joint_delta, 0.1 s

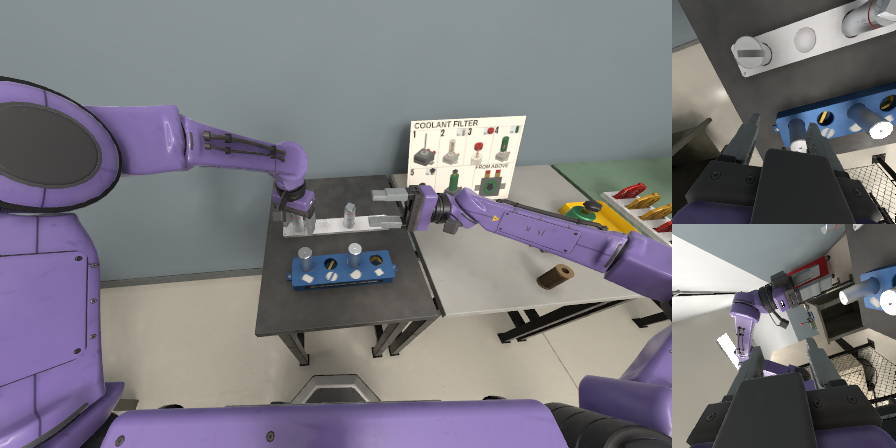R joints 102 66 64 109 29 -57 7, 472 -98 268, 1 100 0, -22 0 -98, 60. L joints 137 1 26 90 -6 -62 27, 528 94 146, -1 0 -100, -38 -92 1, 66. Torso joints 776. Camera 127 -1 636, 63 -1 -77, -2 -100 0

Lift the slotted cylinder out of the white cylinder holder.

R500500500500500499500500 L433496485373522441490500
